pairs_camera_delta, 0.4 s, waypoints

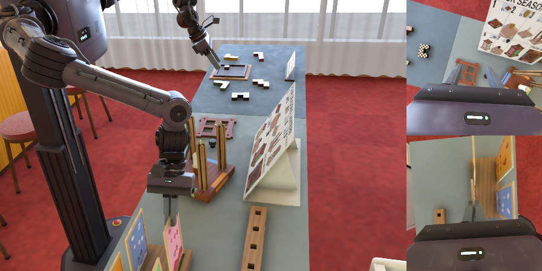R -81 212 932, -3 99 12, -98 -5 19, 4. L 55 -289 1489, 55 71 44, -3 54 -84, 58. Base. Camera 1694, -6 -84 -54

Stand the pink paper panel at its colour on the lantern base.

R: position x=-3 y=-86 z=-14 rotation rx=-1.5 ry=-21.8 rz=-13.9 grip=-4 | L: position x=+0 y=+0 z=+0 | base forward=+0 left=+0 turn_left=+0.0
